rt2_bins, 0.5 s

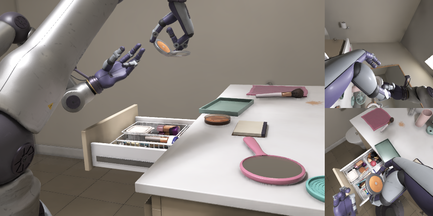R 620 -47 390, -17 66 -73, 63 -49 -60, 34, tips 16 11 137, 26 92 138, 5 32 79, -11 27 71. L 579 62 382, 15 -74 65, -98 -18 2, 85, tips 17 0 137, 27 -102 138, 5 -102 138, -11 -30 88. Camera -147 -676 427, 74 63 -23, 64 -77 -4

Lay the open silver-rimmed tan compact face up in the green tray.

0 163 99 95 83 103 176 208 128 128 128 128 128 128 128 128 128 128 128 128 123 144 130 128 128 128 48 128 128 128 128 128 128 128 128 128 128 128 128
